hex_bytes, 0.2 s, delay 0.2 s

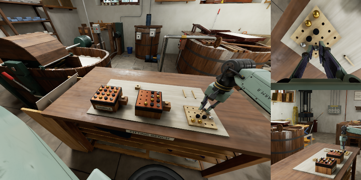R 396 404 327, 0 100 0, -57 0 82, 18. Base. Camera 485, 0 64 77, 100 0 0

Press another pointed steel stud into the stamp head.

94A9276FB800800800FFF800800800
